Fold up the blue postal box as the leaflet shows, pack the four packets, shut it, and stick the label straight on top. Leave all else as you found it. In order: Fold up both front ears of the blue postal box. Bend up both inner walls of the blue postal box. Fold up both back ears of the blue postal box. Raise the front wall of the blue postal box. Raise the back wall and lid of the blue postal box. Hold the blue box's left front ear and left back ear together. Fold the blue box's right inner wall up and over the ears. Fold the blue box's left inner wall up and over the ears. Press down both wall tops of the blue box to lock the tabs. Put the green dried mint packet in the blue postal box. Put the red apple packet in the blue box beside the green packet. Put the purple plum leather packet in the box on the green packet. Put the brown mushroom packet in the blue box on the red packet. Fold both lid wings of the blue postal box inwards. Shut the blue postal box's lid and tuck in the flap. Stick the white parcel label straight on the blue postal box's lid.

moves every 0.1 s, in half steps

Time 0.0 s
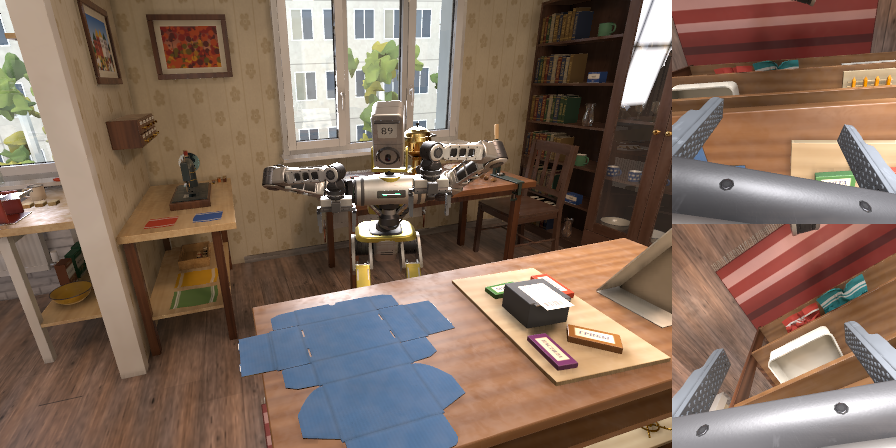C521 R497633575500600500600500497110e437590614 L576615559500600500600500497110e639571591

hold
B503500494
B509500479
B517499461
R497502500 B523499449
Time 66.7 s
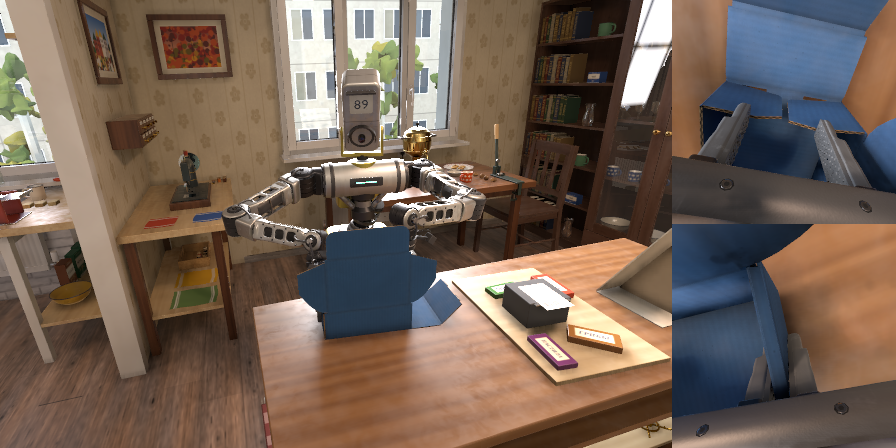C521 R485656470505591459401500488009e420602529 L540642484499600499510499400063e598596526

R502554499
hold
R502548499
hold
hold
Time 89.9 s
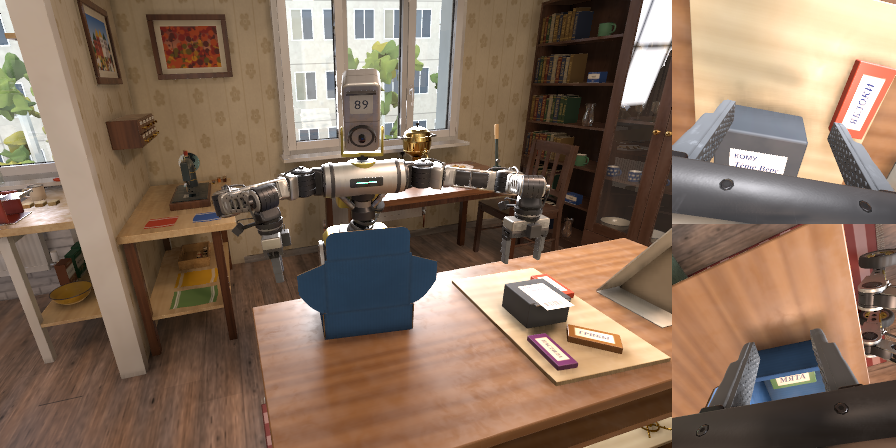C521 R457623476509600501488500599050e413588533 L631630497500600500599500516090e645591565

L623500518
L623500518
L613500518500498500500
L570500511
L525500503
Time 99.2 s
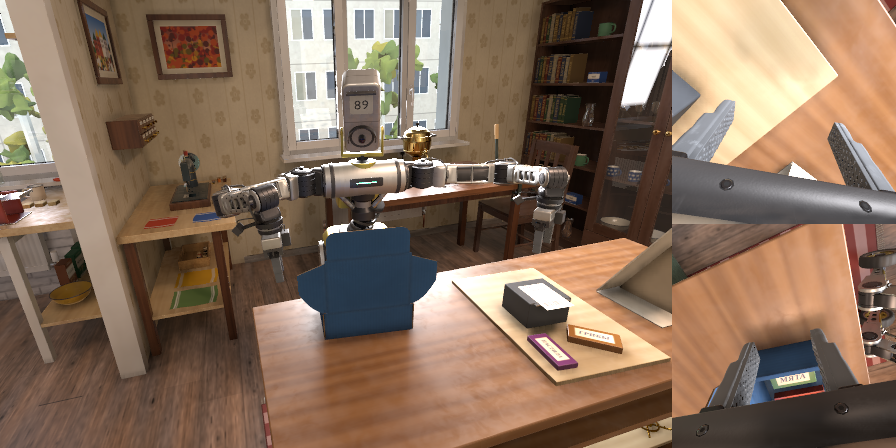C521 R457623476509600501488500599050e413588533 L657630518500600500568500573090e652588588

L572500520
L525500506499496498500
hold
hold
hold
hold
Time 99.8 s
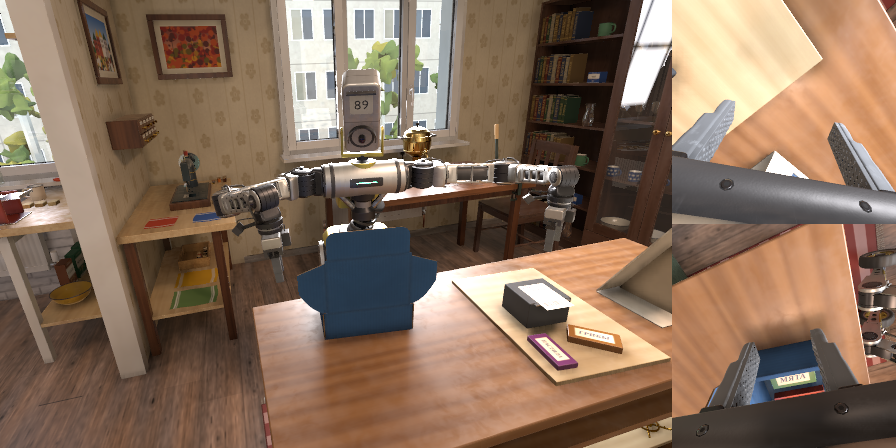C521 R457623476509600501488500599050e413588533 L663630520500600499566500575090e652588590

B500500499
B500500497
B500500495
B500500493
B500500490
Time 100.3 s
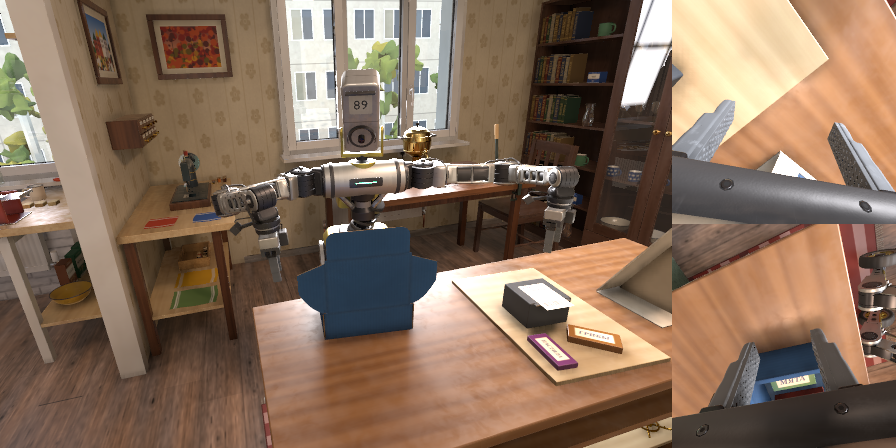C521 R456623477509600501489500599050e412588535 L662630518500600499567500574090e652588588

B500500488
B500500486
B500500485
B500500483
B500500483
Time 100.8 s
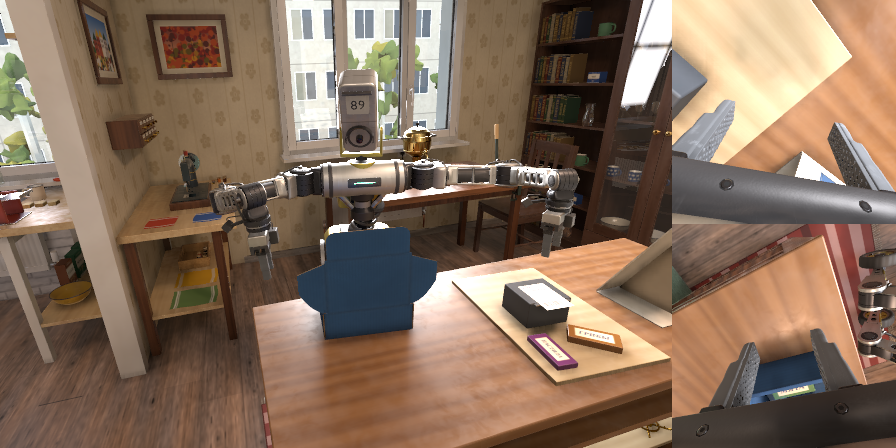C521 R448623481509600500495500600050e409588541 L656630510500600499571500570090e651588581

B500500483
B500500483
B500500484
B500500485
B500500487
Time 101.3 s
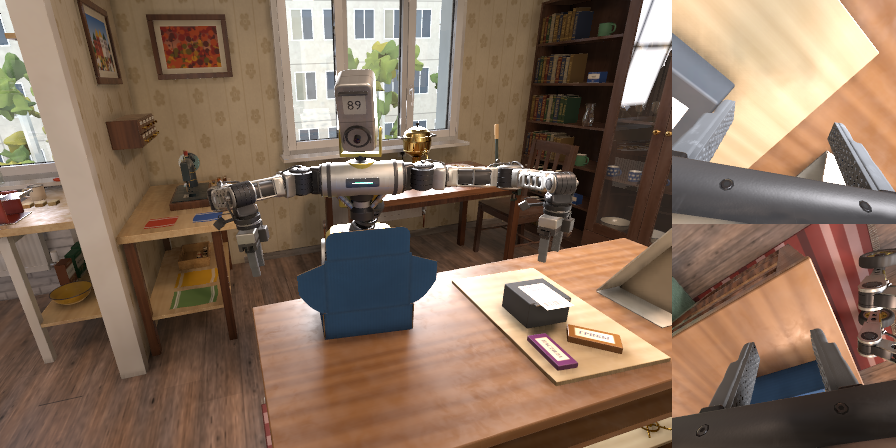C521 R441623486509600500501500600050e405588548 L651630502500600499575500566090e649588574

B500500489
B500500491
B500500494
B500500496
hold
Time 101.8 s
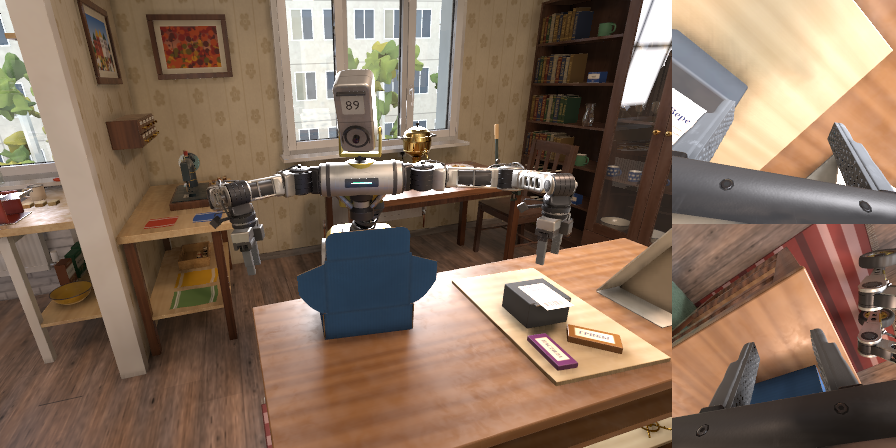C521 R438623488509600500504500600050e404588551 L648630498500600499577500564090e648588570

B500500498
B500500496
B500500493
B500500491
B500500489
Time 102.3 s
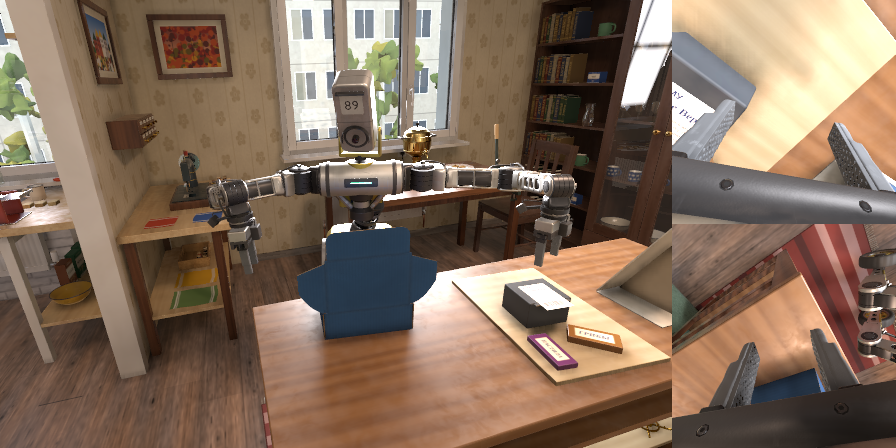C521 R436623490509600499506500600050e403588553 L646630496500600499578500562090e647588567

B500500487
B500500485
B500500484
B500500483
B500500483
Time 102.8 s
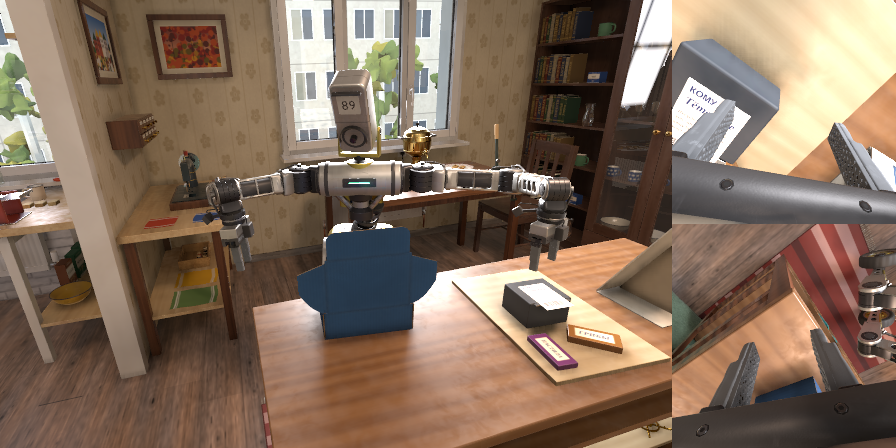C521 R429623495509600499512500599050e400588560 L639630489500600499582500557090e645588560

B500500483
B500500484
B500500485
B500500486
B500500488
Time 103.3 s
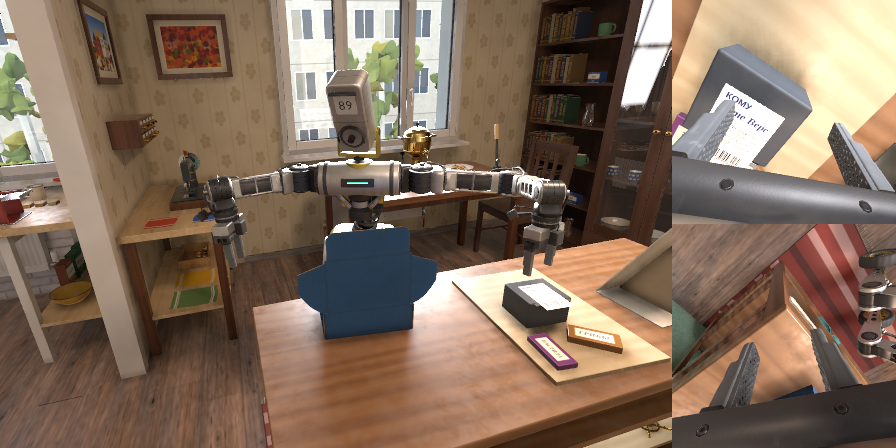C521 R423623501509600498517500598050e398588567 L632630482500600499585500553090e642588553

B500500490
B500500492
B500500495
B500500497
B500500494
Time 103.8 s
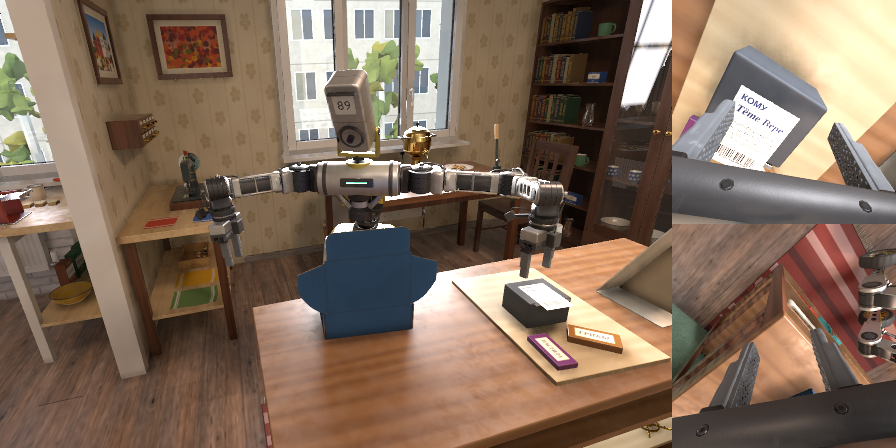C521 R421623503509600498519500598050e397588570 L630630480500600499586500551090e641588550

B500500481
R498500501 L497500500 B500500465
B500500450
B500500439
R498500501 L499500498 B500500432
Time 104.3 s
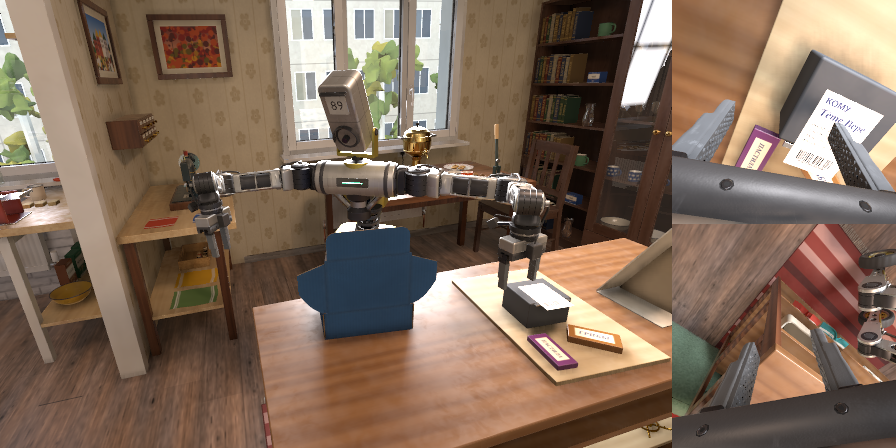C521 R405623521508600497536500593050e393588588 L607630463500600499593500536090e632588533

B500500430
B500500433
B500500441
B500500453
R502500499 B500500469
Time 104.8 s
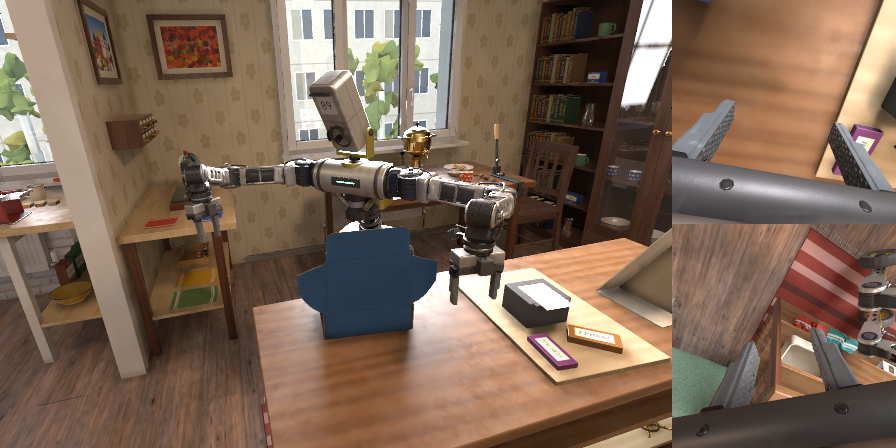C521 R390623548507600495555500584050e393588618 L575630448500600500599500515090e613588510

L503500500 B500500485
R502500496 L506500501
hold
L500500500
hold
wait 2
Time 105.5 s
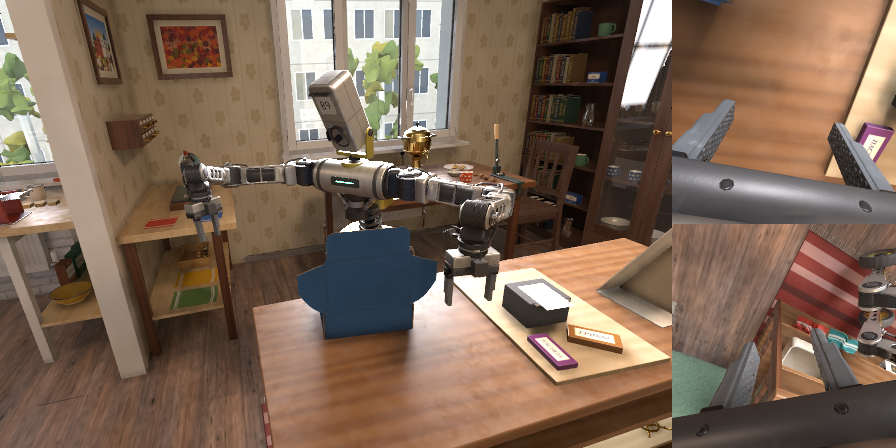C521 R390623549507600495556500583050e394588621 L573630447500600499599500514090e611588508

L544500485
L586500470
L608502466500498500500
L605502466
L605500466500498500500
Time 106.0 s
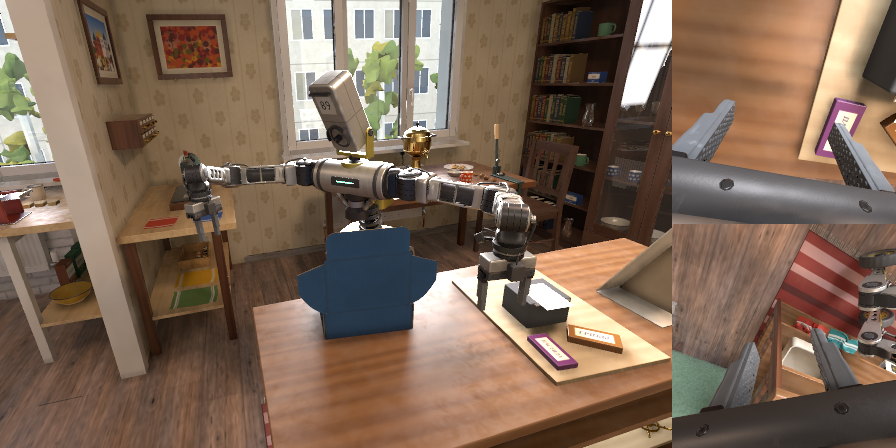C521 R390623549507600495556500583050e394588621 L591630441500600500599501514090e613588509

L604500464
L597502465
L591502467500498497500
L564500478
L528500491
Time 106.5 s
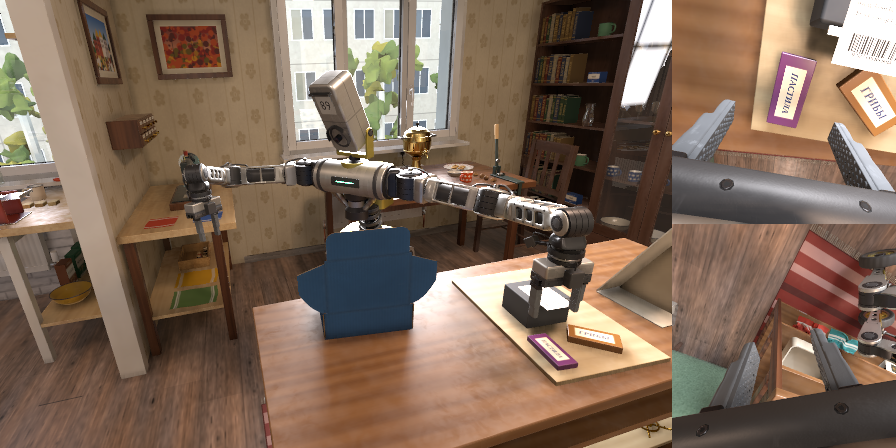C521 R390623549507600495556500583050e394588621 L617630433499600501599501516090e605587502

hold
hold
L500506500
L502546499
L503588498
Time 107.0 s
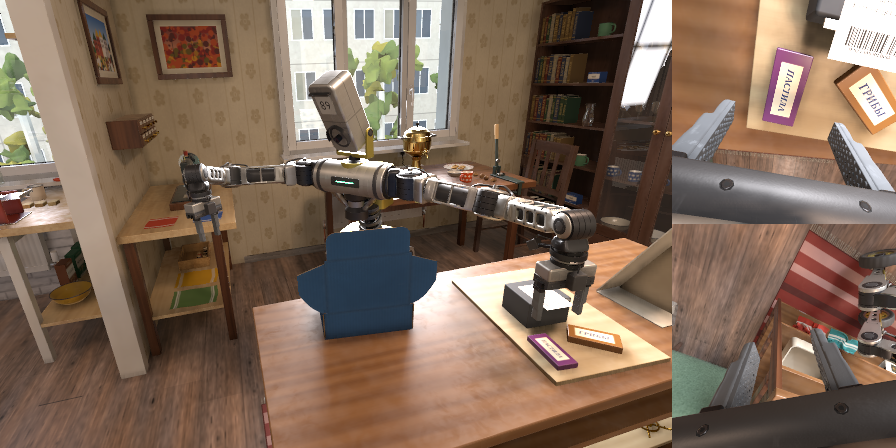C521 R389623549507600495556500583050e394588621 L618634432500600500599500516090e605588502

L505610496
L503604498
L500574500
L500542500
L500516500
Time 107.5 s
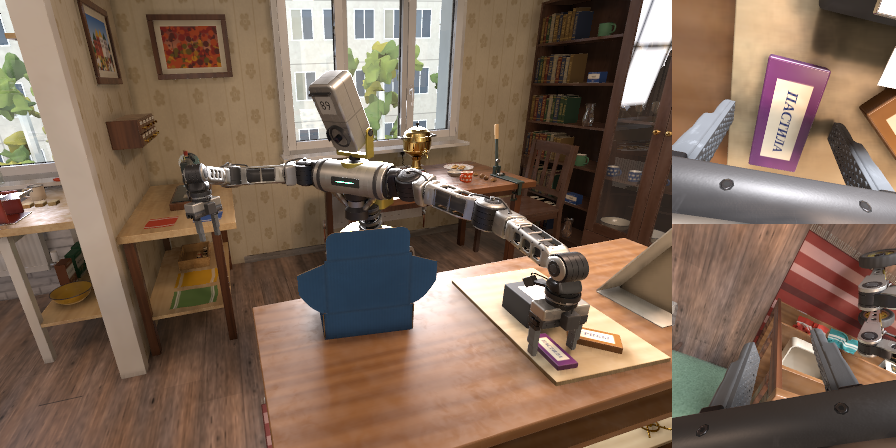C521 R390623549507600495556500583050e394588621 L619656432500600500599500516090e604596502

L500504500
L500500500
L500500500500502500460
L500500500500502500460
L500500500500500500460
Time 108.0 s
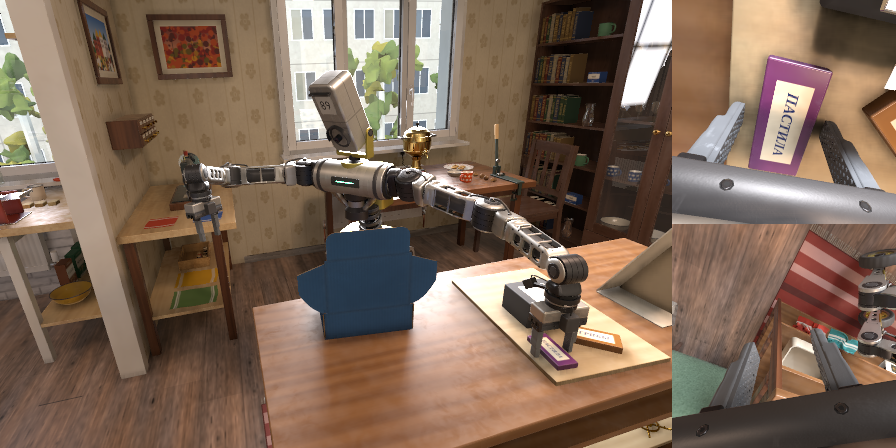C521 R390623549507600495556500583050e394588621 L619657432500600500599500515057e604596502

L500500500500500500460
L500500500500500500460
L500500500500500500490
L500494500500500500490
L500464500500500500490
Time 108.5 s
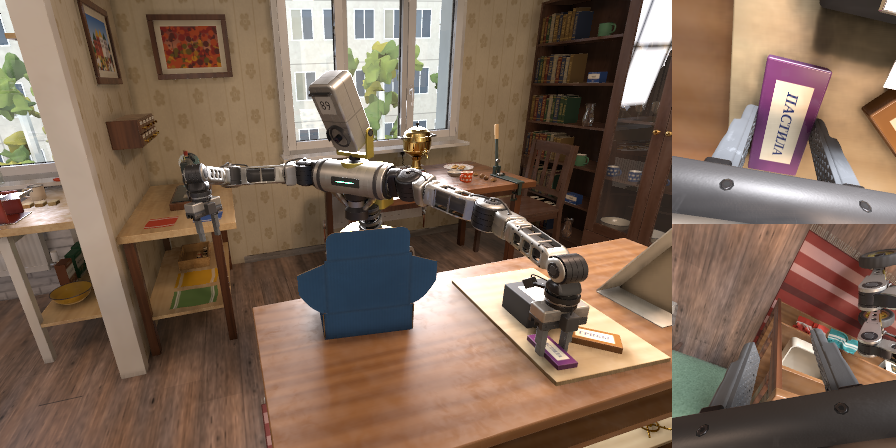C521 R390623549507600495556500583050e394588621 L619656432500600500599500515049e604596502

L500432500e511468504
L498416501
L500416500
L499418498
L500424500
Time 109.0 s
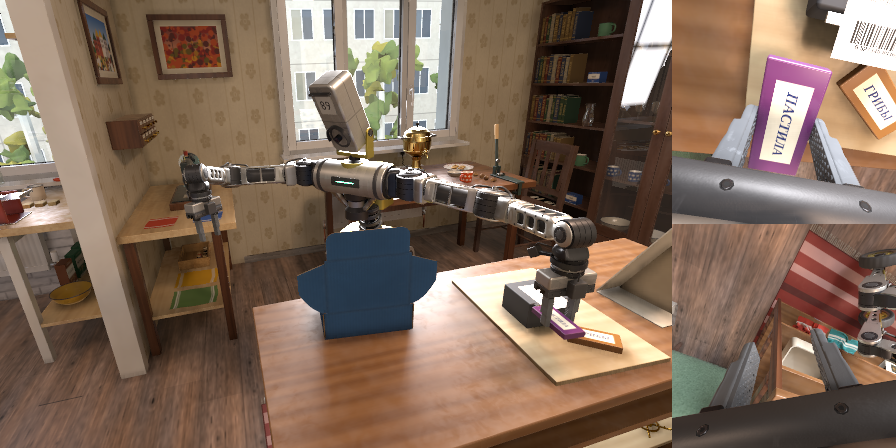C521 R390623549507600495556500583050e394588621 L619636432500600500599500515049e605588502

L498452501
L500484500
hold
L500500500
hold
L497500502
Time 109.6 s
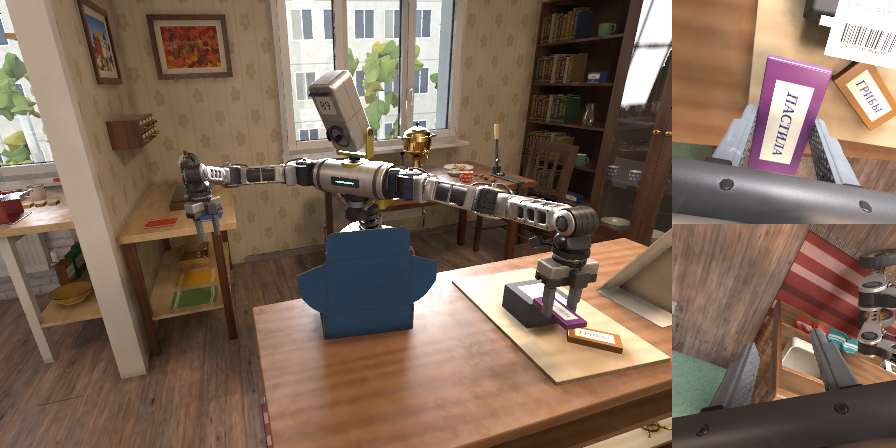C521 R390623549507600495556500583050e394588621 L619630432500600500599500515049e604586501

L484500518
L466500537
L459500548
L452500553
L441498567
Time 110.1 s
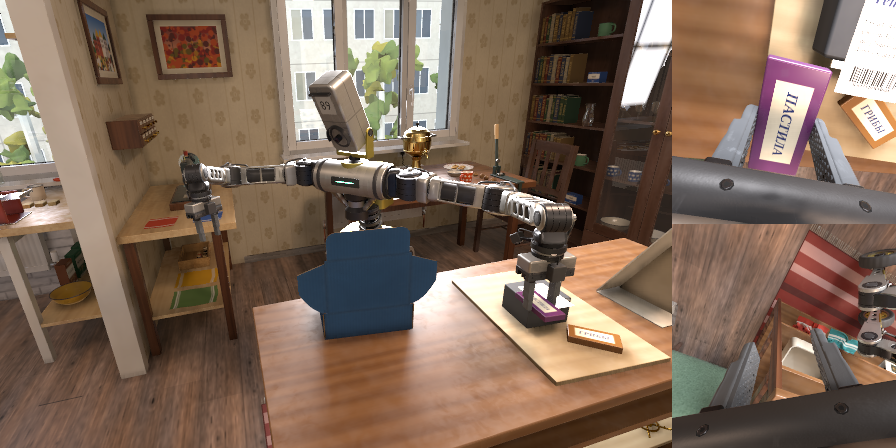C521 R390623549507600495556500583050e394588621 L612630439501600500599499515049e615587512

L426498584
L416500594
L413500596
L413500596
L413500596e517500528
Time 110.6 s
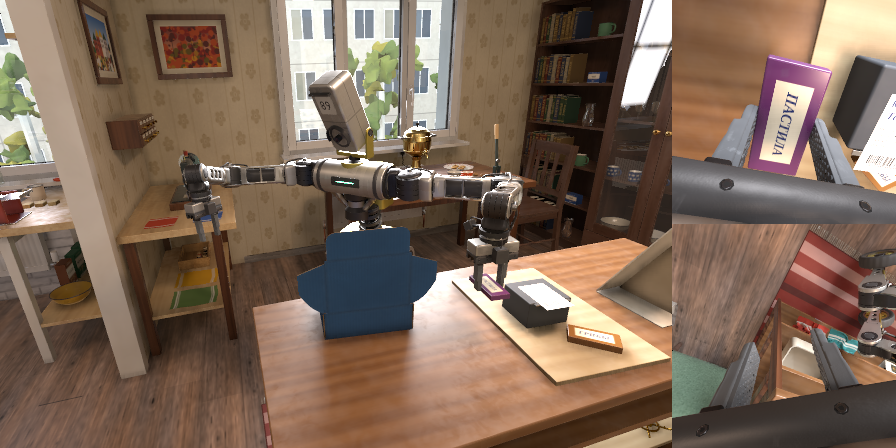C521 R390623549507600495556500583050e394588621 L589630465501600499599499515049e625585526

L408500590501502502500
L401498581
L392500570
L384500556
L380500548
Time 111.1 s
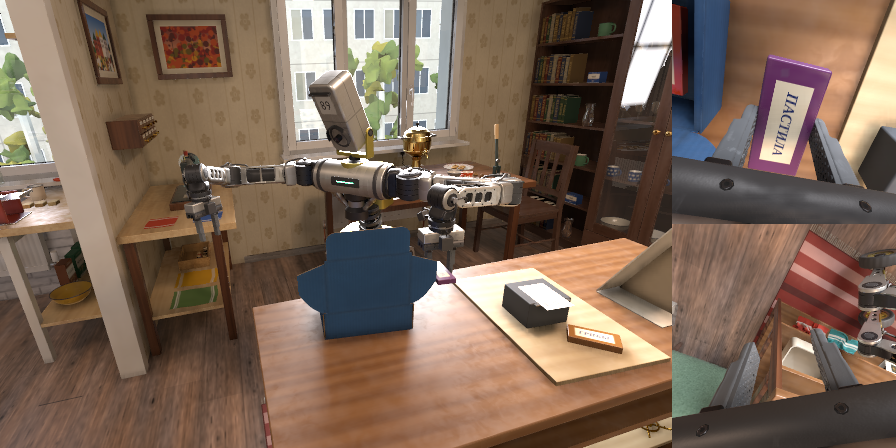C521 R390623549507600495556500583050e394588621 L565630483501600499599499514049e623586522

L379500547
L379498534
L381498517501502502500e406510413
L383500487e397506421
L384500462e390504431
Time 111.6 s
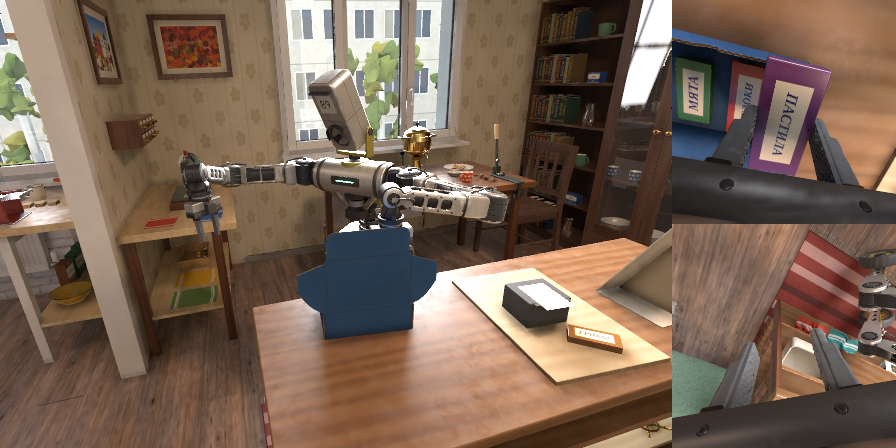C521 R390623549507600495556500583050e394587621 L530630490501600500599499513049e600589499

L385500448
L388502445
L407524453498502501500
L430550463
L463586478
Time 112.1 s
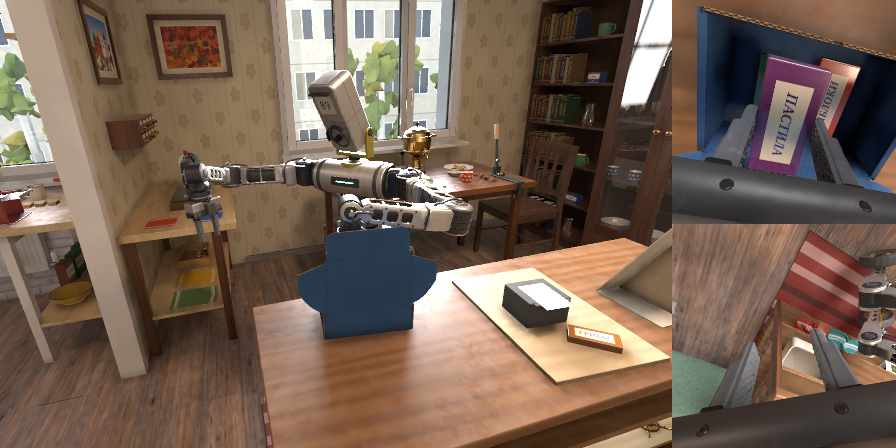C521 R389623549507600495556500583050e394588621 L504635478501600501599499513049e574592489

L488608491
L500592497
L503556498
L502528499
L503518500500500500516e503498500
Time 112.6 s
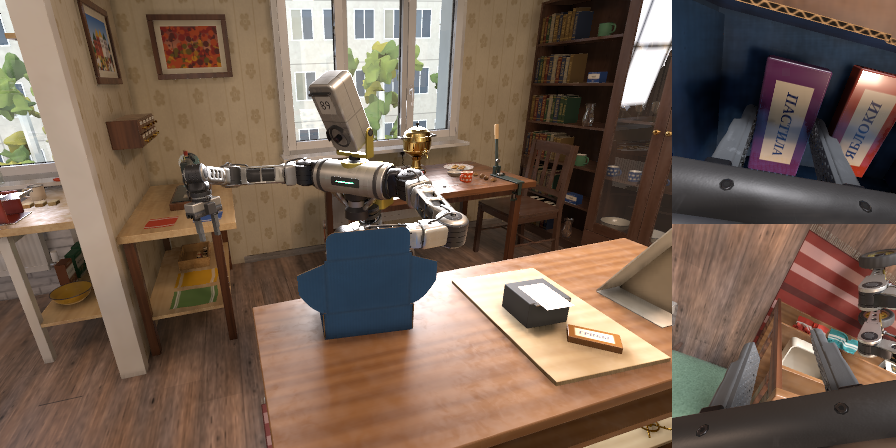C521 R390623549507600495556500583050e394588621 L502654477500600500599500512049e573600489

hold
L502502499
hold
L500494500
L500452500
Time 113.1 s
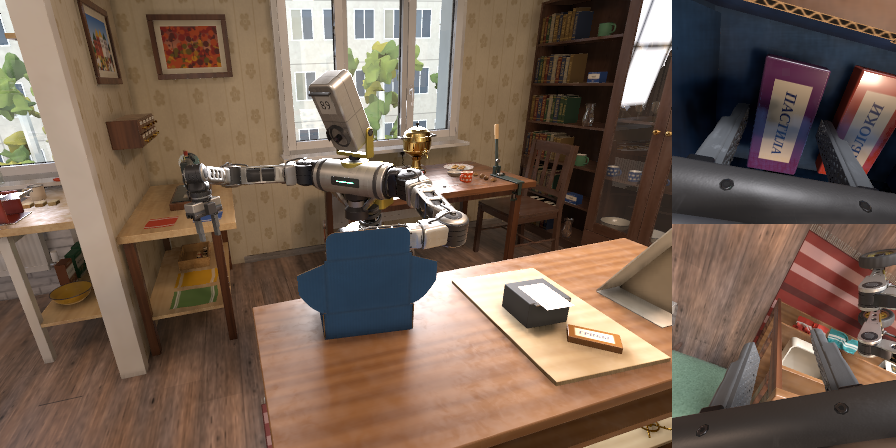C521 R390623549507600495556500583050e394588621 L502654477500600500599500512065e573599489

L500402500
L511386501498498501500
L528400506499494498500
L561434510498488497500
L595468517496482498527
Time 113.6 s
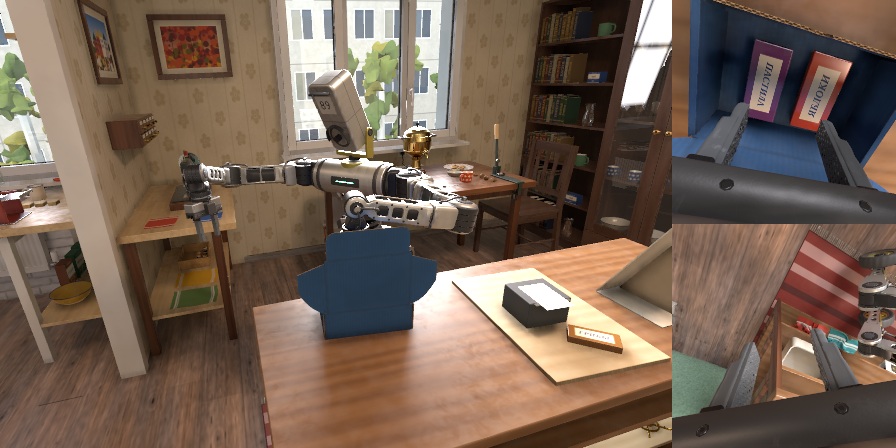C521 R389623549507600495556500583050e394588621 L509631479501600499599500517065e578591490

L618492521494478499500
L625500524496478498500
L627502522496476498500
L627502520495476497500
L627502507495476497500
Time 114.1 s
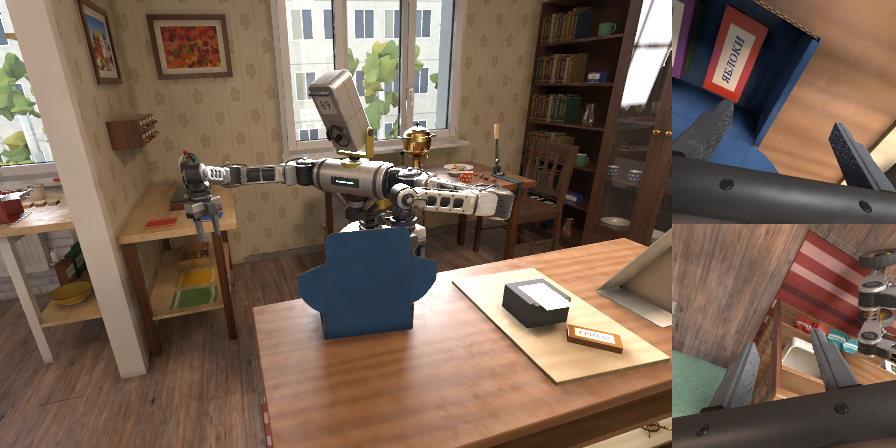C521 R390623549507600495556500583050e394588621 L545630484503600493592500539092e609588506

L626500492495478497500
L628502478496478495500
L627502471496478495500e557490585
L626500470496476495500e545496579
L625500468495476497500e536500571
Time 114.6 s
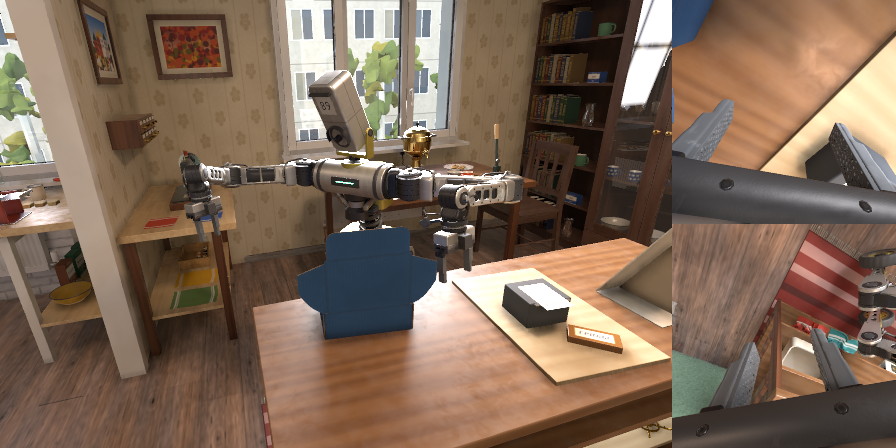C521 R390623549507600495556500583050e394588621 L576630479507599490583500556092e627585530

L624500464495478497500e524494560
L620500459495480497500e515494542
L617500449496480495500
L613500440496480495500
L611500434496482495500
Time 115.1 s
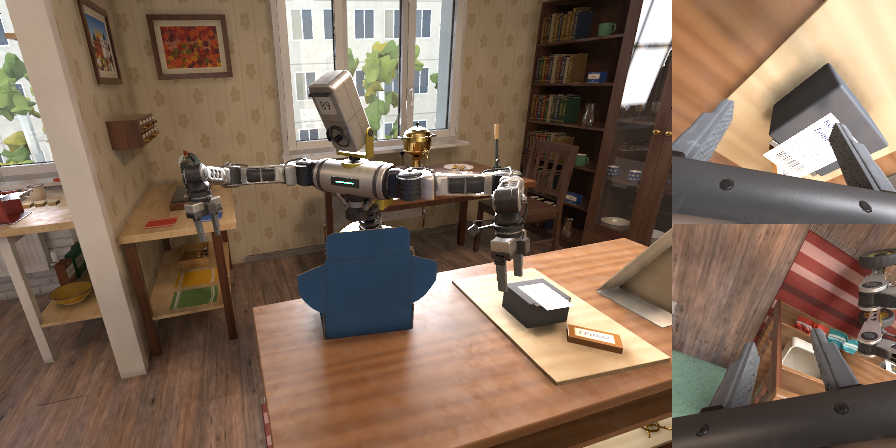C521 R390623549507600495556500583050e394588621 L611630465512599489569500572092e630584539

L608500430496482495500
L608500430496482495500
L607500429495482494500
L601500431495482494500
L595500436496484495500
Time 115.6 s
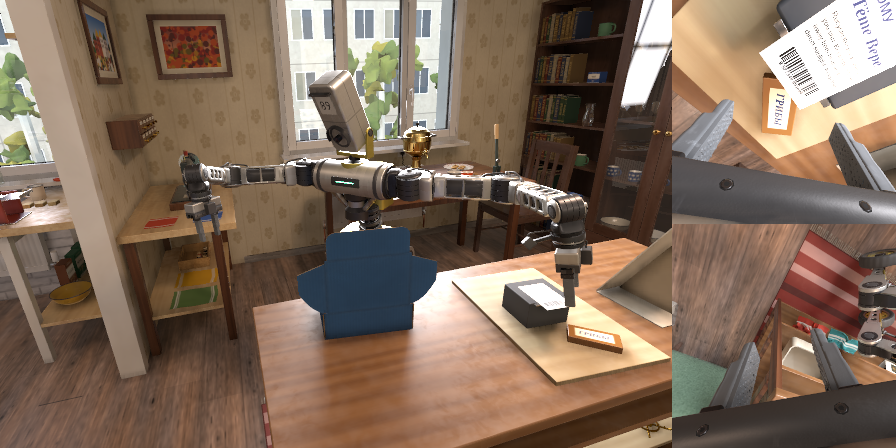C521 R390623549507600495556500583050e394588621 L637630449517598488557500582092e626585527

L570500453498488497500
L530502477
L504500492
L498498497
hold
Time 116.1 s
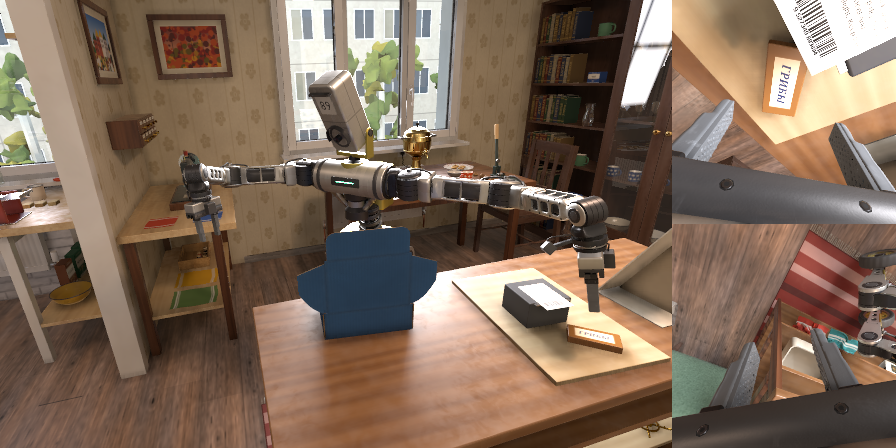C521 R390623549507600495556500583050e394588621 L646630443519598488553500585092e621586519

L505516493499500498490
L514544486
L518564484
L516570485
L509572493
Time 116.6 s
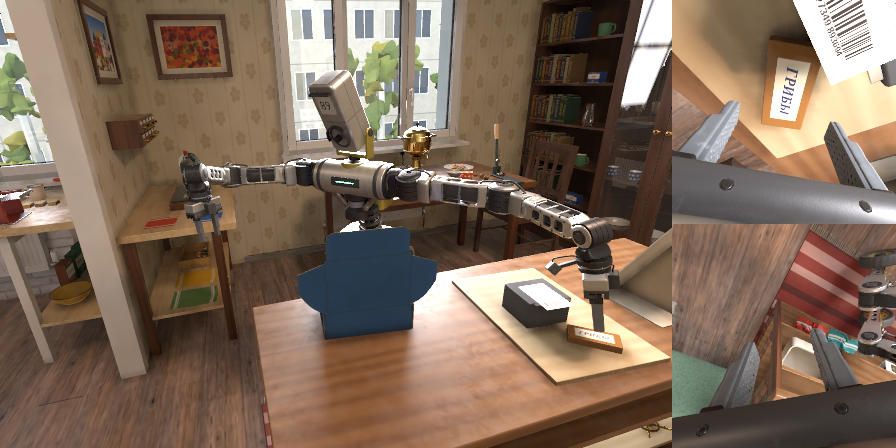C521 R390623549507600495556500583050e394588621 L649642440519597488553500585082e619588516

L502574499
L498564501
L498544501
L500524500
L500510500
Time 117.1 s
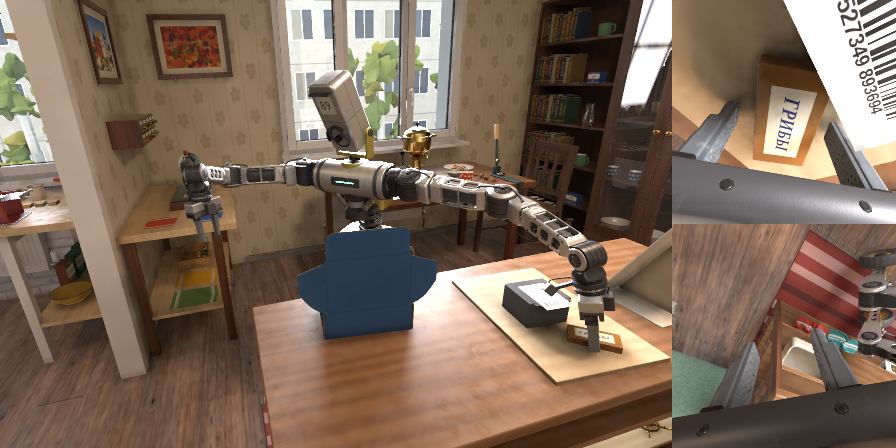C521 R390623549507600495556500583050e394588621 L650656440520597488553500585082e617590514

hold
hold
L500498500500500500460
L500500500500500500460
L500500500500500500460
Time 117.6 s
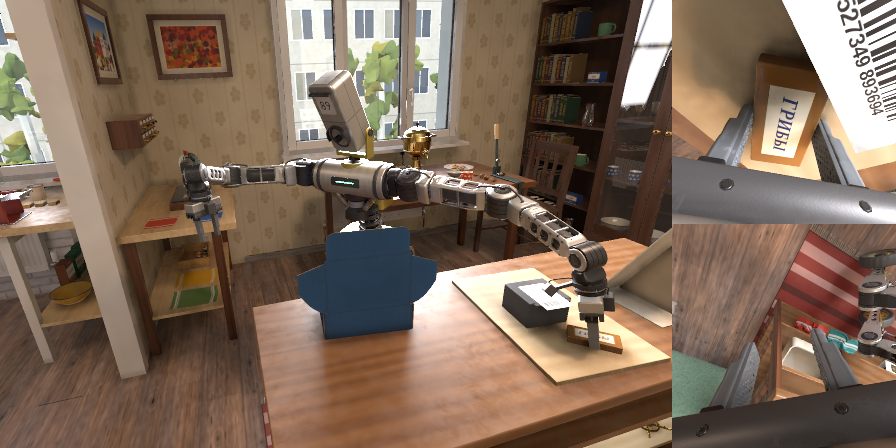C521 R389623549507600495556500583050e394588621 L650656440520597488553500585054e617590514

L500500500500500500490
L506482495500500500490
L517452486500500500490
L520428487500500500490
L511418494
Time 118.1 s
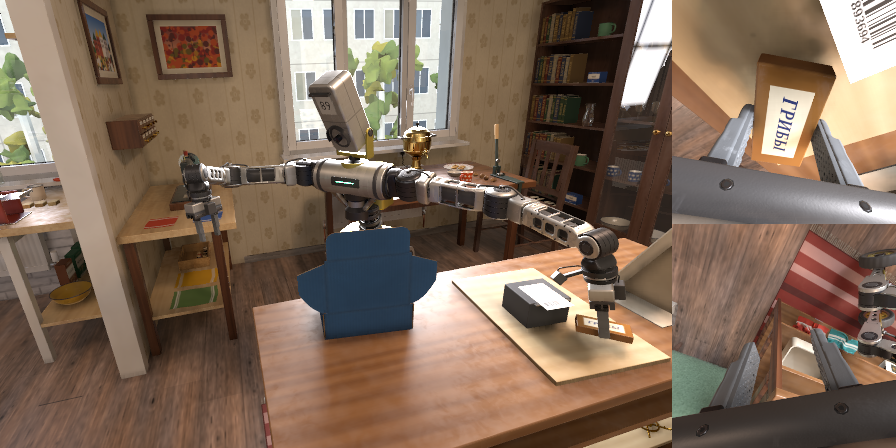C521 R390623549507600495556500583050e394588621 L652648438519597488553500585054e615590512

L504414499500500500500
L500412500
L498432501
L500468500
hold
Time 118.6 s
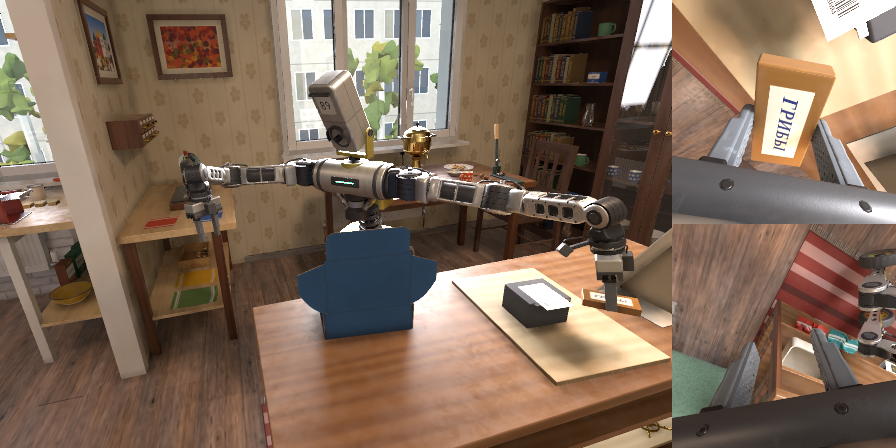C521 R390623549507600495556500583050e394588621 L653630438519597488553500585054e613587510

L500500500
hold
hold
L481500512500504500500
L461500525500508500500
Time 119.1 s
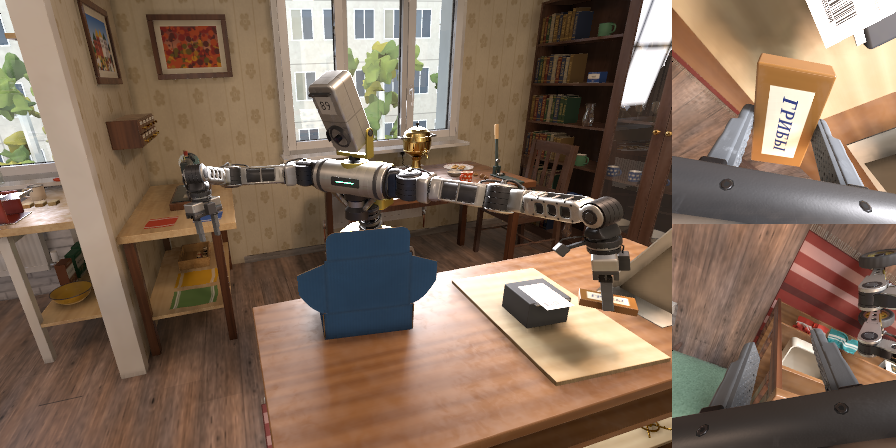C521 R389623549507600495556500583050e394588621 L651629439519597488554500584054e616587512

L453500537500508500500
L450500537500508503500
L436500548501512502500
L417500563501516502500
L403500574501518502500
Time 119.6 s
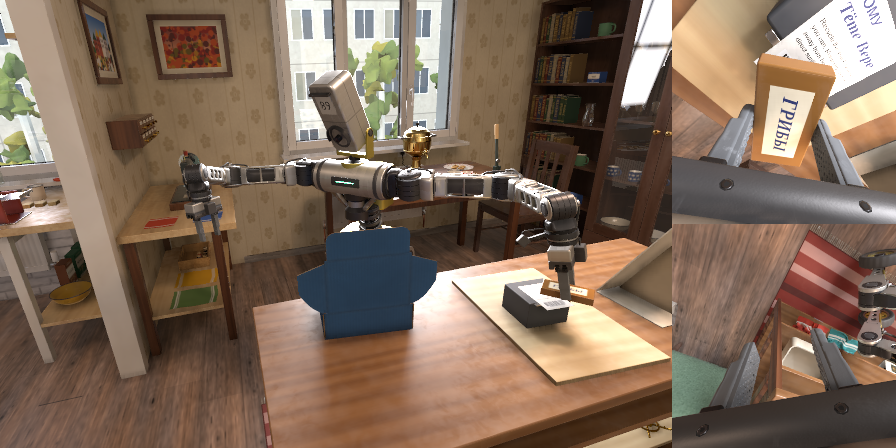C521 R390623549507600495556500583050e394588621 L635629451519597485562500578054e627584530

L397502576501518502500e525494564
L394502576501520502500
L396500574501520502500
L392498567501520502500
L385500557501522502500
